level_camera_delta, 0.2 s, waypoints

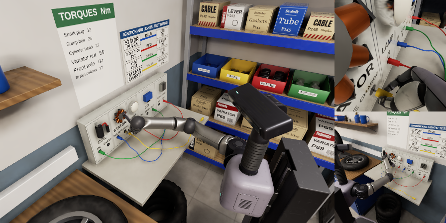R -219 737 872, -68 72 13, 51 34 79, 3, tips 13 28 105, 13 50 106, 6 37 55, -8 35 49. Base. Camera 810, 0 56 83, 100 -1 0

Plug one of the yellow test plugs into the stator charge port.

R497500502500500500497t504523490i505477489m500500499r500500499 B500500500
